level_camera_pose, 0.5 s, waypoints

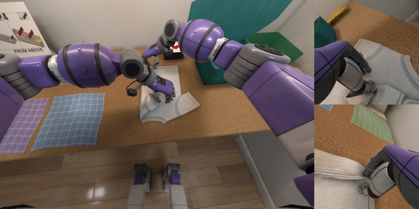R -35 417 451, 0 100 0, -97 0 26, 21, tips 15 29 124, 21 65 125, 4 65 125, -13 66 121. L 28 415 241, 0 100 0, -100 0 0, 22, tips 15 -27 125, 21 -63 125, 4 -65 126, -12 -63 122. Base. Head 0 62. Camera 443, 0 88 47, 100 0 0
R491604363500600500403500526021t500500500i500500500m500500500r500500500 L507604310500600500400500500022t500500500i500500500m500500500r500500500 B500500500 E500500

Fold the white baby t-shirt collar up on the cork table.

R493602362500600500404500526032t500495500i500505500m500504500r500505500 L509602310500600500400500500032t500504500i500493501m500495499r500493500
